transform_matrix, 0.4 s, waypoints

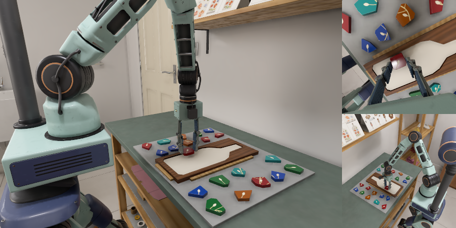R 424 44 62, 0 0 -100, 98 -19 0, 48. Base. Camera -7 -606 419, 46 84 -27, 87 -49 -3
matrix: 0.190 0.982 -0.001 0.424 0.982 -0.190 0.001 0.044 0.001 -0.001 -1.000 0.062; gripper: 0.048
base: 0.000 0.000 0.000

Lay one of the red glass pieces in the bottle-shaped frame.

matrix: 0.198 0.980 0.001 0.424 0.980 -0.198 -0.007 0.044 -0.007 0.003 -1.000 0.053; gripper: 0.042
